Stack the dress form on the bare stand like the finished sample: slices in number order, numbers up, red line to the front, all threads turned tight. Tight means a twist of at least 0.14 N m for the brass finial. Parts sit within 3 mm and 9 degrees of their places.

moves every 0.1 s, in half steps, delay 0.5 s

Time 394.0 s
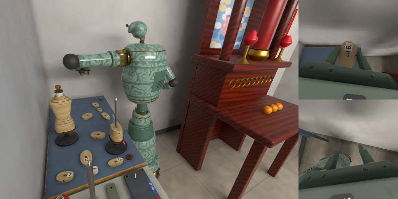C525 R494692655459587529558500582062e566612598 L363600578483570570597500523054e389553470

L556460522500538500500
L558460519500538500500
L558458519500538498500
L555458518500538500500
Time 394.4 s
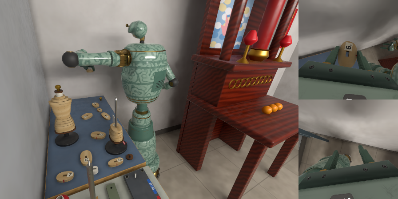C525 R494692655459587529558500582062e566612598 L375592583504569572600500494054e387550473

L555462516500538500500
L546468514500530500500
L533474511500522500500
L519486504500512498500
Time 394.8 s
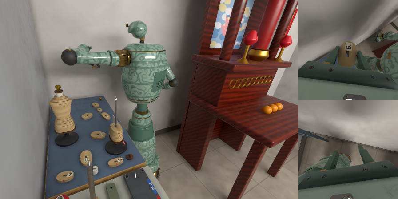C525 R494692655459587529558500582062e566612598 L388583587524569568594500467054e384548478

L506494501500504498500
hold
L500500500
hold
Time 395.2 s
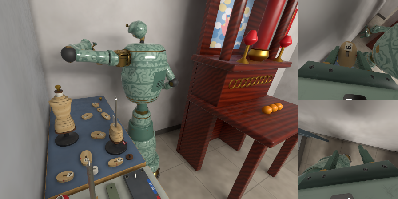C525 R494692655459587529558500582062e566612598 L398576590538570561584501446054e380545485

hold
hold
L500502500
hold
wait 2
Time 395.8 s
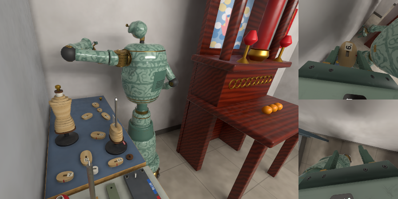C525 R494692655459587529558500582062e566612598 L399575590540569560583500444054e380545486

B499501503
B496503513
B492507526
B488510539
B484513552
L501498498 B480515562
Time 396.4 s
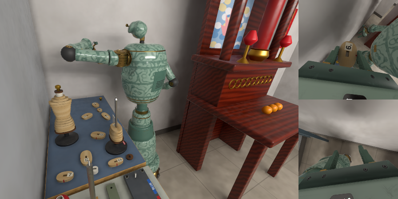C525 R494692655459587529558500582062e566612598 L399576590540569560583500445054e380545485

B478517569
B477518573
B476518573
B477518572
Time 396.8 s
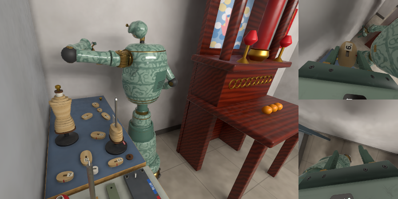C525 R486692649457587525550500587062e563612599 L398576576534569563588500452054e391545467

B479516568
B481514560
B483513551
B488510537
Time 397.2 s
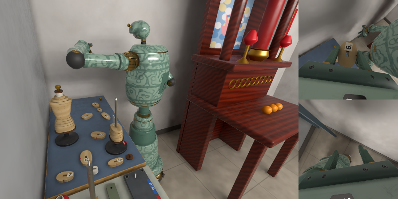C525 R473692634453587515531500595062e558612601 L401576544520569569596500472054e418545435

B493506524
B497503511
B498504509
B498507519
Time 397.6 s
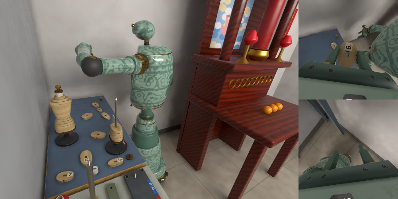C525 R463692618451587506512500599062e553612602 L410576516507569572600500491054e446545414

B496512533
B494517545
B493522556
B491524564
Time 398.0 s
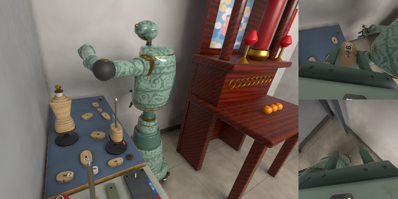C525 R461692613450587503505500600062e552612602 L414576508502569572600500497054e455545408

B490527571
B490528574
B490527574
B490526571
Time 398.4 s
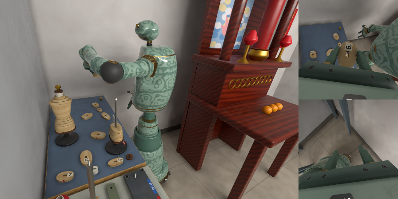C525 R454692600450587497494500600062e545612600 L420576491494569572600500508054e473545395

B491525565
B492522557
B494518547
B496513534
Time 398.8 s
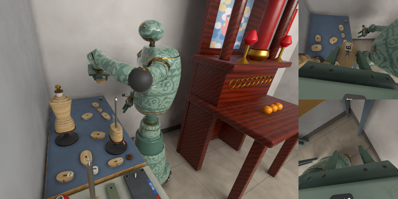C525 R446692575452587487473500596062e534612594 L435576461479569569596500529054e509545379

B497507519
hold
hold
hold
